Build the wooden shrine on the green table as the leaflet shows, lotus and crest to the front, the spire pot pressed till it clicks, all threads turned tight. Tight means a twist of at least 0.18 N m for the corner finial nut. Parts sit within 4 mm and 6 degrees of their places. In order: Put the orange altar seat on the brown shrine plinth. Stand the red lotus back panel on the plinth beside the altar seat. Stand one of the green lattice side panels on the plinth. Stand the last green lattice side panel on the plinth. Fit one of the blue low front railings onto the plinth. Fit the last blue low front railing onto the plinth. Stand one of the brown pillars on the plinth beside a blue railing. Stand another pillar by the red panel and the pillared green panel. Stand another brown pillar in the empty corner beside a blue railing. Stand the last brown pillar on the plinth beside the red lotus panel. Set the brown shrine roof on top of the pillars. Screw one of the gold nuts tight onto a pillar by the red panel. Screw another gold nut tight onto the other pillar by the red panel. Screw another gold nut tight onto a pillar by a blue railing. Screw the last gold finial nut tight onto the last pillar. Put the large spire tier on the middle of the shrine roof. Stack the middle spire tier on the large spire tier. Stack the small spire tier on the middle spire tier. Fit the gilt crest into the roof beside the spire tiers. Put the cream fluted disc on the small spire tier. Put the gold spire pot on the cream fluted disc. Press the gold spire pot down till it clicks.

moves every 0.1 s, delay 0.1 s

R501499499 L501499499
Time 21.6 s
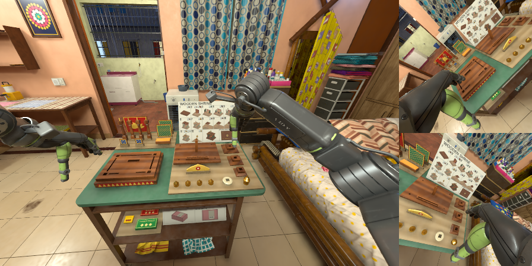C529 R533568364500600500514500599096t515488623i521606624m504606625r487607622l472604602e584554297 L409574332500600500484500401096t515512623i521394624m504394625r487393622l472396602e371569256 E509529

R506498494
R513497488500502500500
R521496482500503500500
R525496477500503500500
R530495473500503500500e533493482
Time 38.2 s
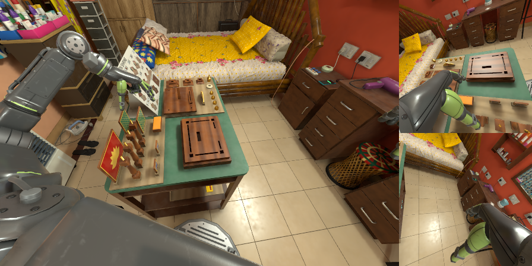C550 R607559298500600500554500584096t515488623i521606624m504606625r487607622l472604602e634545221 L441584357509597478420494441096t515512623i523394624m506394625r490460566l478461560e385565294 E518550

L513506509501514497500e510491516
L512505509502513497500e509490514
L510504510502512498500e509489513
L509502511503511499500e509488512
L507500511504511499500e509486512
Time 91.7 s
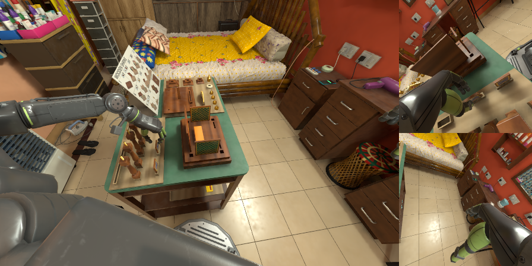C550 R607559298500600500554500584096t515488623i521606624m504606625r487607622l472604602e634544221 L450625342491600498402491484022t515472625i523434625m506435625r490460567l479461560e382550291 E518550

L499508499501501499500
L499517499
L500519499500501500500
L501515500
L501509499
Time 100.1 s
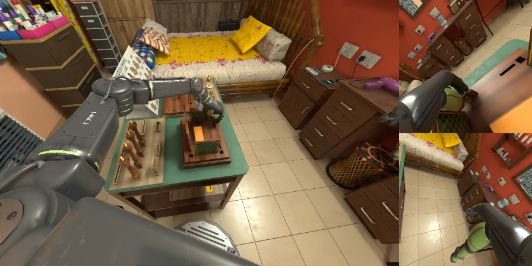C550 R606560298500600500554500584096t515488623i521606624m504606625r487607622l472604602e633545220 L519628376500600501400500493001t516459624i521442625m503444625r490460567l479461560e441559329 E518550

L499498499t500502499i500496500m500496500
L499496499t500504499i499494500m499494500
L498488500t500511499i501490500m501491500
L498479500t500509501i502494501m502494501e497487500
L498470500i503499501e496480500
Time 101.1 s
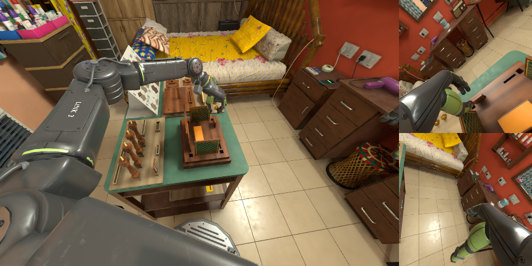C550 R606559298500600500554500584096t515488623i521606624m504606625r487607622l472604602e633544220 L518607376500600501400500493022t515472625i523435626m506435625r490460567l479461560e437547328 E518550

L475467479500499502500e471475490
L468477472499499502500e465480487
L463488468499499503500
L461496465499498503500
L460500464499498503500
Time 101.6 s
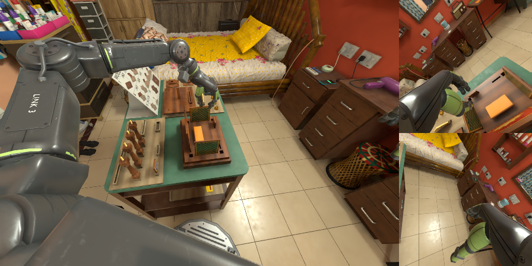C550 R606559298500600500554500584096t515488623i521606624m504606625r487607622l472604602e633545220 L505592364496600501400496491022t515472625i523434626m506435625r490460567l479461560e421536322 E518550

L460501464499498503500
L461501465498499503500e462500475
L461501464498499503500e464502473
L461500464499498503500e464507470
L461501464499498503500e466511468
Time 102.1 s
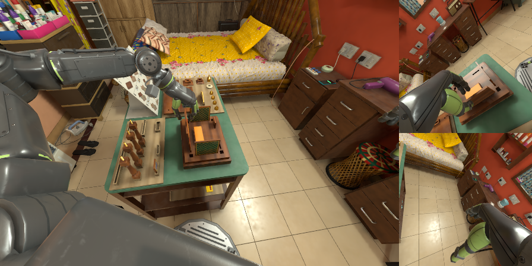C550 R606560298500600500554500584096t515488623i521606624m504606625r487607622l472604602e634545220 L484593345491600499401491488022t515472625i523434626m506435625r490460567l479461560e399536309 E518550

L461501465499498503500
L462502465499499503500
L463507466498499503500
L466514469498499503500
L472525473499499503500
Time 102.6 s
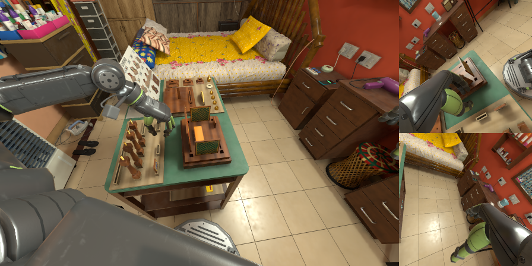C550 R607559298500600500554500584096t515488623i521606624m504606625r487607622l472604602e634545221 L464595326487599498402486485022t515472625i523434626m506435625r490460567l479461560e382545290 E518550

L479534479
L488539487499499501500
L494540493
L498537497
L500531499500501500500
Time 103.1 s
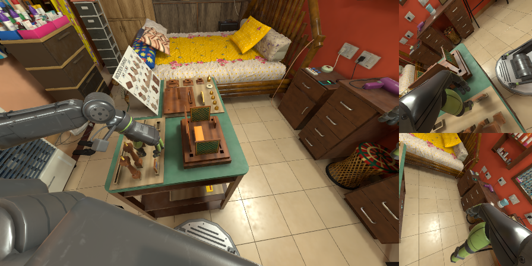C550 R607559298500600500554500584096t515488623i521606624m504606625r487607622l472604602e634545221 L454613316484599496403483483022t515472625i523434626m506435625r490460567l479461560e376554277 E518550

L501524499
L501516499
L500509499
L500504500
hold
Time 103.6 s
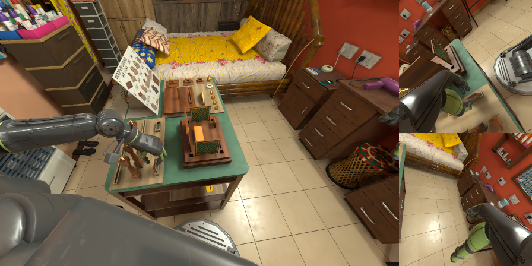C550 R607559298500600500554500584096t515488623i521606624m504606625r487607622l472604602e634545221 L454625316483598496403483484022t515472625i523434626m506435625r490460567l479461560e377554280 E518550

hold
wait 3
L501499500
hold
hold
hold
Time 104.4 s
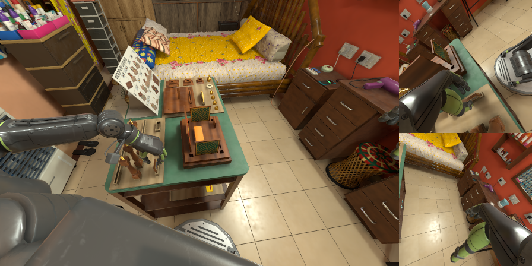C550 R607559298500600500554500584096t515488623i521606624m504606625r487607622l472604602e634545221 L454625316483599496403483484022t515472625i523434626m506435625r490460567l479461560e377553280 E518550

L499508500
L498517502501501501500
L499519501
L500515500500501500500
L500508500
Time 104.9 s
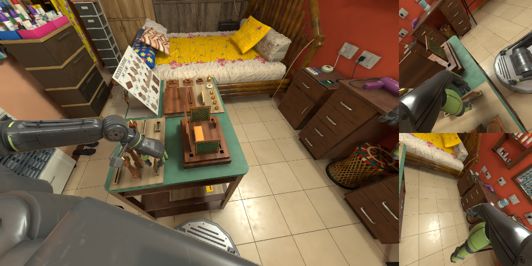C550 R607559298500600500554500584096t515488623i521606624m504606625r487607622l472604602e634545221 L454632317482598497403482485022t515472625i523434626m506435625r490460567l479461560e378553283 E518550

hold
L500499499
hold
Lt500493500i498503500m498504501
Lt500492500m498505500
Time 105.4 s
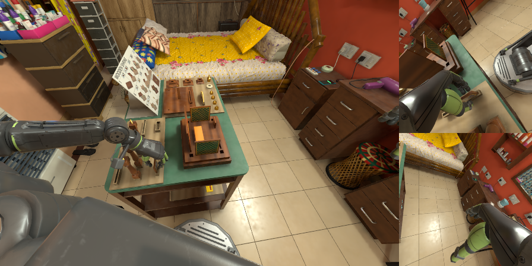C550 R607559298500600500554500584096t515488623i521606624m504606625r487607622l472604602e634545221 L454633317482598497403482485022t515472625i523434626m506435625r490460567l479461560e378553283 E518550

Lt500491499i499503500m498505499
Lt501490499i500504500m499506498
Lt501492498i500504499m500506498
Lt501495499i499505499m500505498
Lt501494498i499505499m501506498
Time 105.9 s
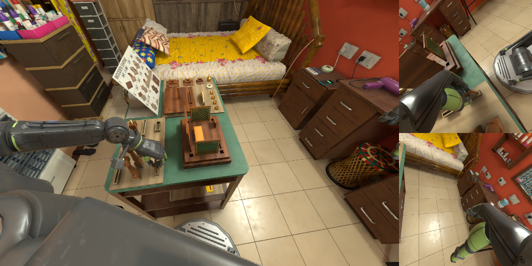C550 R607559298500600500554500584096t515488623i521606624m504606625r487607622l472604602e634545221 L454633317482598497403482485004t516460624i522440625m504442625r490460567l479461560e378553283 E518550

Lt501491497
Lt501489496i500505499
Lt500488496i500506498
Lt500486495
hold
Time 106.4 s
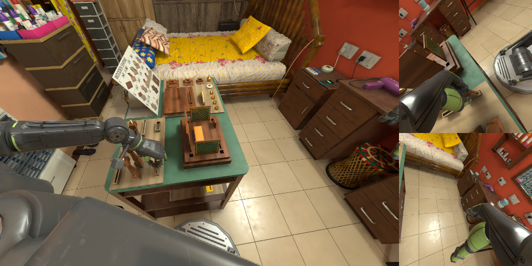C550 R607559298500600500554500584096t515488623i521606624m504606625r487607622l472604602e634545221 L454633317482598497403482485002t516460624i521443625m504443625r490460567l479461560e378553283 E518550

hold
L500489500
L500477500
L501468499
L504464499
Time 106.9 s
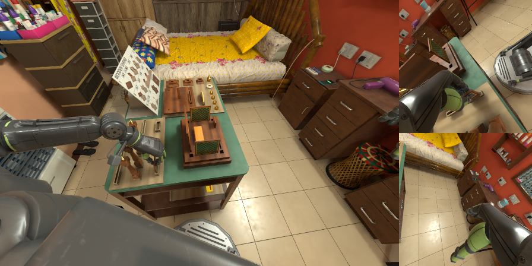C550 R607559298500600500554500584096t515488623i521606624m504606625r487607622l472604602e634545221 L454627317483598497403482485001t516459624i522442625m504442625r490460567l479461560e377553282 E518550

L512460500500500500500
L521459501500500499500
L531463501
L538469500500500498500
L545474500
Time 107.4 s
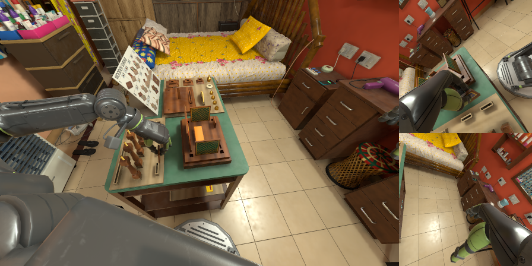C550 R607559298500600500554500584096t515488623i521606624m504606625r487607622l472604602e634545221 L465607317484599497402484486001t516458624i522442625m504442625r490460567l479461560e379550286 E518550

L547478502500500497500
L547480505501501497500
L547479509501501497500
L545479514501500497500
L543478518500500497500
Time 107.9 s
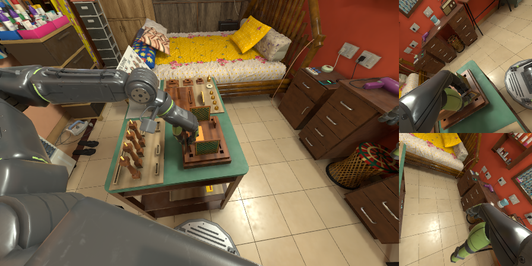C550 R607559298500600500554500584096t515488623i521606624m504606625r487607622l472604602e634545221 L490595321488599498402488487001t516458624i522442625m504442625r490460567l479461560e396540307 E518550

L540479523500501496500
L539479528e534486519
L536482531501500497500
L535485532501500497500
L532500531501501497500
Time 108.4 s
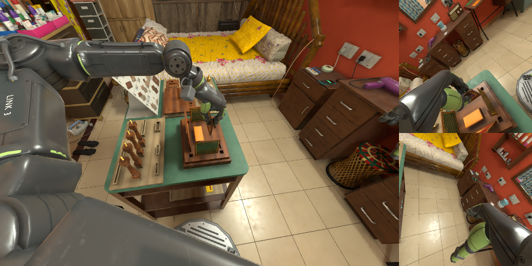C550 R606559298500600500554500584096t515488623i521606624m504606625r487607622l472604602e633545220 L512585335494600498401493487001t516458624i522442625m504442625r490460567l479461560e415533319 E518550

L528515527501501497500
L519531518e520515510
L509541509e512517507
L502544502e505521505
L499542499e501519503
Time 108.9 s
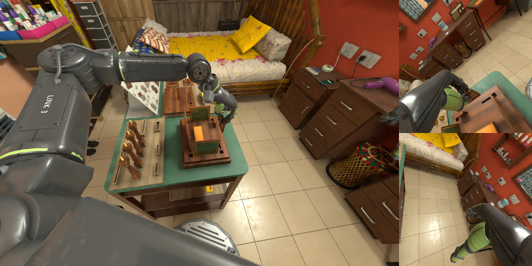C550 R606559298500600500554500584096t515488623i521606624m504606625r487607622l472604602e633545220 L523598346496600498401496488001t516458624i522442625m504442625r490460567l479461560e428539326 E518550

L498538498500500499500e501516502
L499531499
L499523499
L499517499
L499510499
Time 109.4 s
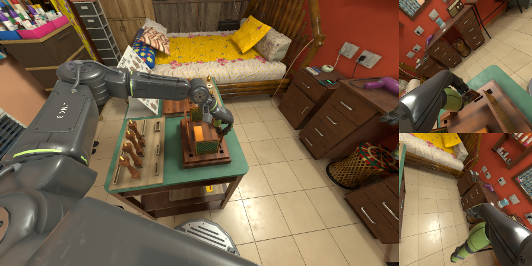C550 R606559298500600500554500584096t515488623i521606624m504606625r487607622l472604602e633544220 L523615345497600498401496488001t516458624i522442625m504442625r490460567l479461560e430547327 E518550

L499503499
L499500499
hold
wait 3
L498499499
hold
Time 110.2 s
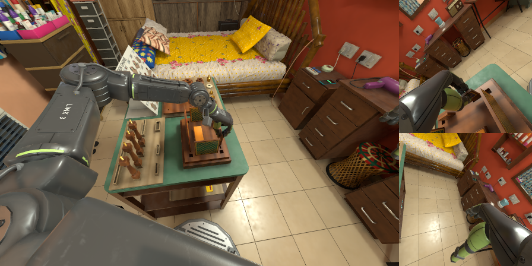C550 R606559298500600500554500584096t515488623i521606624m504606625r487607622l472604602e633544220 L523617346497600498401497488001t516458624i522442625m504442625r490460567l479461560e430549327 E518550

hold
hold
L499503497501501497500
L500508495501502495500
L499510496501502496500
L499509498
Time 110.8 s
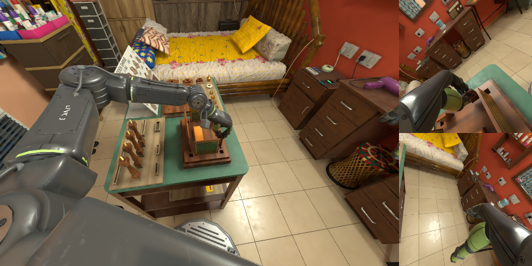C550 R606559298500600500554500584096t515488623i521606624m504606625r487607622l472604602e633545220 L523619345500600499401500489001t516458624i522442625m504442625r490460567l479461560e429551327 E518550

L499509499
L500508499
hold
L499501499
hold
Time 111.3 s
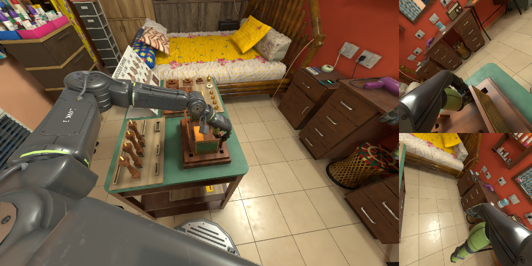C550 R606559298500600500554500584096t515488623i521606624m504606625r487607622l472604602e633544220 L523624344501600500401501490001t516458624i522442625m504442625r490460567l479461560e429553327 E518550

hold
L499502500
L499506500
L499508499
L499506499
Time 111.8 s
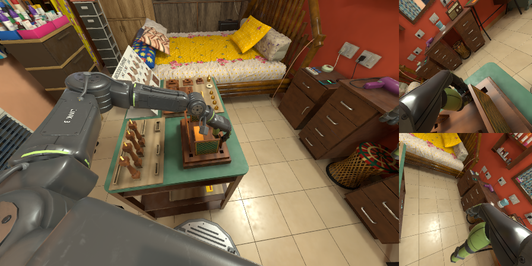C550 R606559298500600500554500584096t515488623i521606624m504606625r487607622l472604602e633545220 L523626345501600500401501490001t516458624i522442625m504442625r490460567l479461560e429554327 E518550

L499503499
L499501499
hold
hold
Lt499499500i500503499m500503499
L499499499t500501500i500501500m500501500
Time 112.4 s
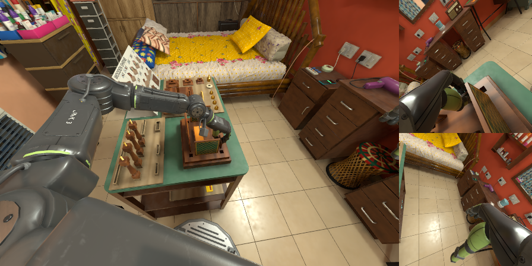C550 R606559298500600500554500584096t515488623i521606624m504606625r487607622l472604602e633544220 L523627345501600500401501490001t516458624i522442625m504442625r490460567l479461560e429555327 E518550

Lt500502500i500498500m500498500
L499496499t500503499i500495500m500495500
L498488499t500512500i500489500m500488500e499492500
L498478500t500525500i500478500m500478500e498487500
L498468500t500527500i501478500m501478500e496485499
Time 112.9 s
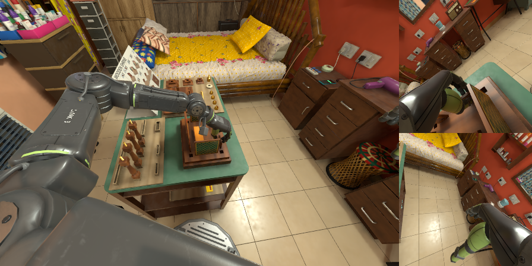C550 R606559298500600500554500584096t515488623i521606624m504606625r487607622l472604602e633545220 L523624344501600500401501490018t516467624i522434626m504434625r490460567l479461560e429554327 E518550

L497462501t499519500i501485500e494484498
L492456501i502494500m501494500e490480496
L484457501i501499500e483481493
L473458502500499500500t500501500m501500500
L464465502m501500500
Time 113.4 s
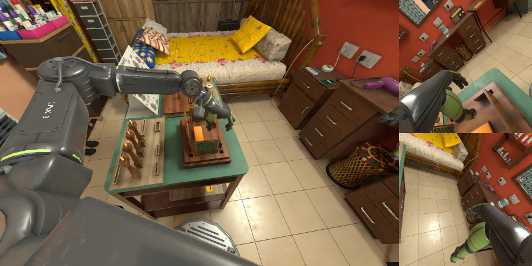C550 R606560298500600500554500584096t515488623i521606624m504606625r487607622l472604602e633545220 L518604345502600500401502490060t515491624i523415626m506416625r490460567l479461560e423545325 E518550

L455475502
L449483503500499501500
L447488503
L446490503499499500500e463502473
L445491503
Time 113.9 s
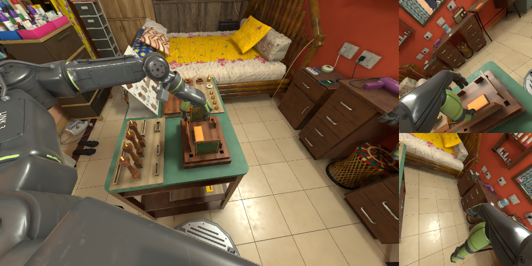C550 R606559298500600500554500584096t515488623i521606624m504606625r487607622l472604602e634545220 L493593346502600501401502488060t515491624i523415626m506416625r490460567l479461560e404543314 E518550

L446491503499499501500
L445491503499499501500
L445491503
L446491502499499501500
L447491503
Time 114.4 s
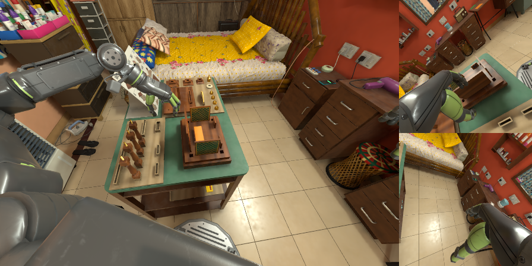C550 R607559298500600500554500584096t515488623i521606624m504606625r487607622l472604602e634545220 L467588348502600500401502487060t515491624i523415626m506416625r490460567l479461560e387547298 E518550

L447491503
L446492503500499500500
L448496503
L454502502499499501500
L467513501499499501500
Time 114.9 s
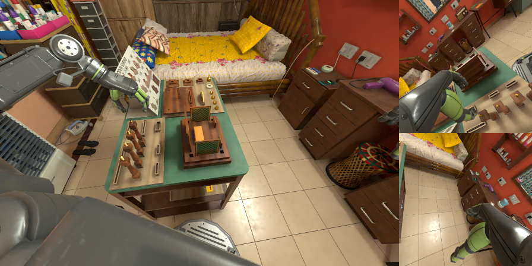C550 R607559298500600500554500584096t515488623i521606624m504606625r487607622l472604602e634545221 L436585350502600500401502485061t515491624i523416626m506416625r490460567l479461560e379550285 E518550

L480522500
L491524500
L497518500
L500511499
L501504499
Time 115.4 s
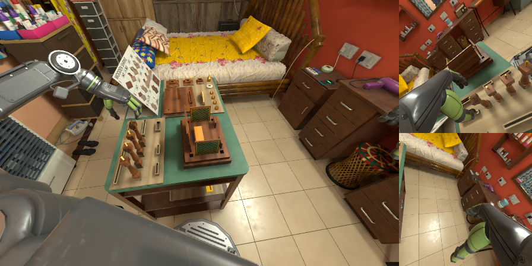C550 R607559298500600500554500584096t515488623i521606624m504606625r487607622l472604602e634545221 L428595350501600499401501484061t515491624i523416626m506416625r490460567l479461560e377552281 E518550

L501501499
hold
L500499499
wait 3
L501499499
L502499499
hold
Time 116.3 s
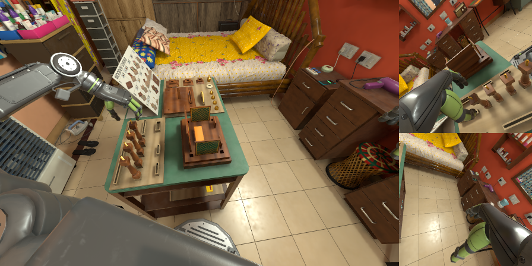C550 R607559298500600500554500584096t515488623i521606624m504606625r487607622l472604602e634545221 L428596350501600499401501484061t515491624i523415626m506416625r490460567l479461560e377552281 E518550

hold
hold
L501506500500501499500t500488500i500511500m500512500
L501514501501502499500
L501519501t500488500i500511500m500512500
L501519501t500490500i500513500m500512500
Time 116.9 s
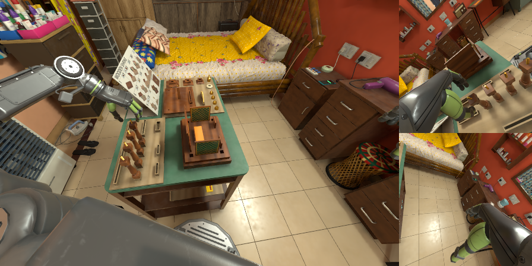C550 R607559298500600500554500584096t515488623i521606624m504606625r487607622l472604602e634545221 L428599350502600500401502485044t515483624i523424626m506424625r490460567l479461560e377552281 E518550

L501517500t500491500i500512500m500511500
L500513499t500491500i500507500m500505500
L500507499t500499500i500504500m500504500
Lt501487496i499508497m499506497r500500498l500500498
Lt503473489i498516494m499514493r500500497l501500497
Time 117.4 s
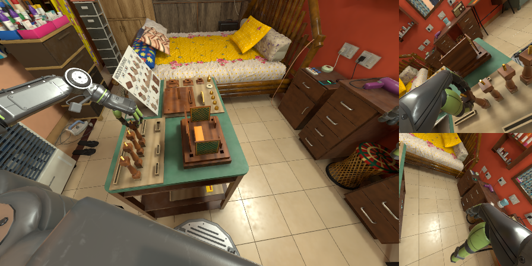C550 R607559298500600500554500584096t515488623i521606624m504606625r487607622l472604602e634545221 L429607351502600500401502486023t515474625i524435626m507435626r490460567l479461560e378552282 E518550

Lt504463483i497519492m499517491
L500497499t505462483r500500497l501499497
L500488499t505462483i497520492m499518492r500500497
L501477500r500500497l501500498
L503469504t504464484m499517492r500500497l500500498
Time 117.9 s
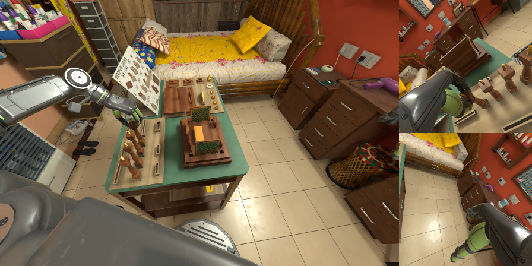C550 R607559298500600500554500584096t515488623i521606624m504606625r487607622l472604602e634545220 L429606350502600500401502485020t515472624i523437625m506437624r490460562l479460556e377552282 E518550

L508466510t504467486i497518493m500516493l500500498
L517469521t504469488i498517494m500515494r500499497l500500498
L524475531t503471489i498516495m499513494l500499498
L529478537500500501500t503473490i498515495r500499498l500499498
L531480538t503475491i497514495m499512494r500499498
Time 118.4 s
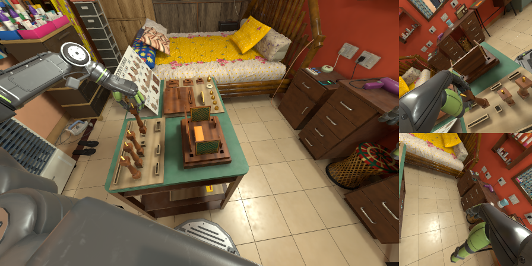C550 R607559298500600500554500584096t515488623i521606624m504606625r487607622l472604602e634545221 L434592357502600500401502486020t515472624i524437625m507437625r490460559l479460553e383550292 E518550

L532479538t503477492i498513495m500511495l500499499e533489539
L531479536t503478493i498513496m500511496r499499499e535487535
L534478534t503477493r499499499e538487532
L536478531t503474491i497513495m499512495e542487531
L539477527r500499499e543487526
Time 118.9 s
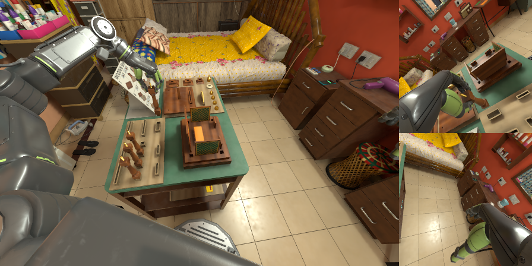C550 R606560298500600500554500584096t515488623i521606624m504606625r487607622l472604602e634545220 L452581379502600499401502486021t515473624i524437626m507437625r490458556l478459551e401545312 E518550

L542476523t503476492i498513496e545487523
L545476517t503475491m499511495e545486519
L546477512501500501500t503473490i498514495m499512495
L547478507
L548478502t503475491
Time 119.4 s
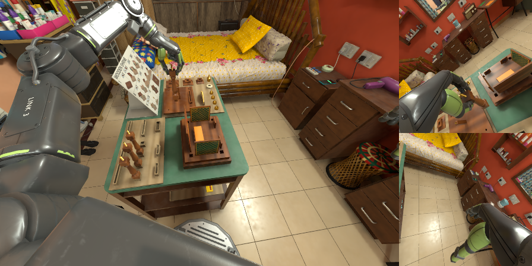C550 R606559298500600500554500584096t515488623i521606624m504606625r487607622l472604602e634545220 L472570391502600499401502486020t515473624i524437626m506437625r490457556l478458551e424537324 E518550

L548479498501499500500
L548479495
L549481493501500500500t503474491
L548486493e540489498
L545501494e534496498
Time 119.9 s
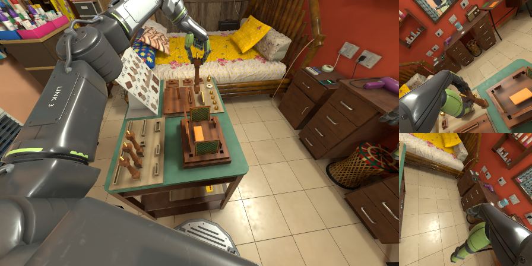C550 R606559297500600500554500584096t515488623i521606624m504606625r487607622l472604602e633545220 L501559391501600499401501486020t515473624i523437625m506437625r490457556l478458551e445531327 E518550

L539517495
L526533496
L512540498
L503544499
L500542498
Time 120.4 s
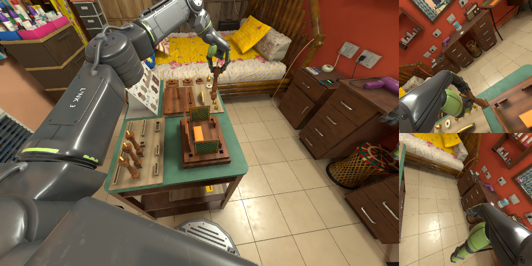C550 R606560298500600500554500584096t515488623i521606624m504606625r487607622l472604602e633545220 L518570389501600499401501486020t515473624i523437625m506437625r490457556l478458551e454535328 E518550

L499536498501501499500
L499531499e495514502
L499523499500500499500
L499516499
L499509499
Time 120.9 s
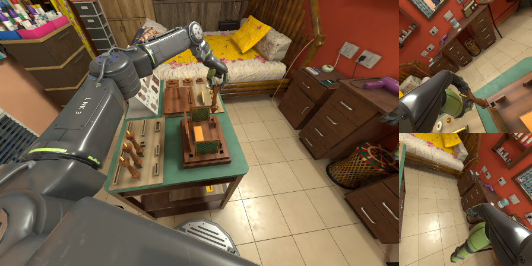C550 R606559297500600500554500584096t515488623i521606624m504606625r487607622l472604602e633545220 L519588389501600500401501486020t515473624i523437625m506437625r490457556l478458551e449544329 E518550

L499504499
hold
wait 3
L498499499
L497499499
hold
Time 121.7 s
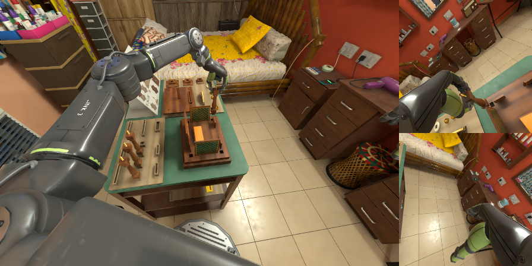C550 R606559297500600500554500584096t515488623i521606624m504606625r487607622l472604602e633545220 L519591389502600500401502486020t515473624i523437625m506437625r490457556l478458551e449546329 E518550

hold
hold
L497502493t502474491
L497506488500501499500
L497508490
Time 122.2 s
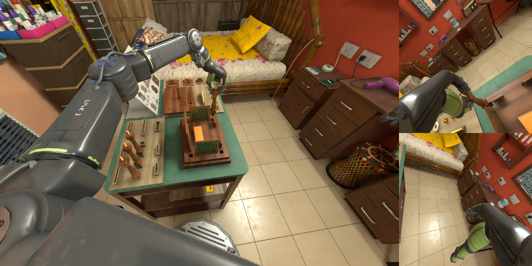C550 R606559297500600500554500584096t515488623i521606624m504606625r487607622l472604602e633545220 L518592388502600500401502486020t515473624i523437625m506437625r490457556l478458551e447546329 E518550

L498509494
L499510497
L499510499
L499508499
L499508499
